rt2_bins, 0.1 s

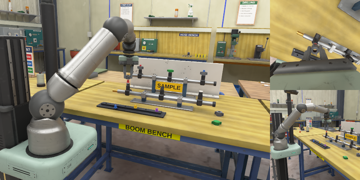R 125 560 148, 0 0 -100, 86 51 0, 27. Base. Camera 559 -529 372, -32 91 -25, 94 34 4

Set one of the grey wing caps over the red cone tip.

0 128 128 123 128 128 128 213 128 128 128
